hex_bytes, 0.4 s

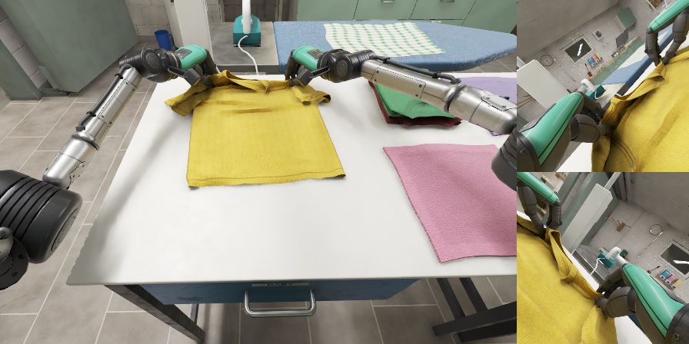R 92 357 636, -23 87 43, -41 -49 77, 0, tips 16 39 124, 21 56 126, 3 52 125, -13 53 121, -28 55 109. L -135 356 637, 22 87 44, -40 49 -77, 0, tips 17 -43 124, 24 -57 127, 4 -50 125, -13 -52 121, -27 -54 110. Base. Head 0 42. Camera 1282, 0 76 65, 100 0 0

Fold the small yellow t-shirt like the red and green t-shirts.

7EF86682E756812808CC47F879B80B8048647F780C85E80680484C8018038528007EC79C8358B1800802D487F48677F97E37AF7F18107BE7FE8007A27FF7FA7AF800800800800800800
